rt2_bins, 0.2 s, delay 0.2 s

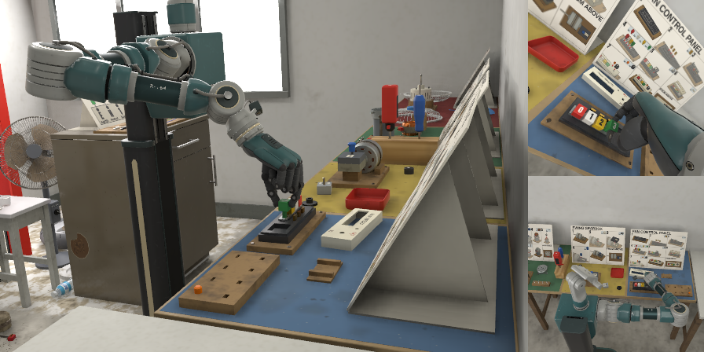R 451 -357 69, 1 1 -100, 100 -1 1, 7, tips 15 32 124, 16 62 125, 6 45 63, -10 43 56, -22 42 51. Camera 824 -1332 383, -38 89 -24, 92 38 -6

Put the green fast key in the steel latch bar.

0 128 128 125 128 128 128 255 128 128 128 128 128 128 128 128 128 128 128 128 128 128 128
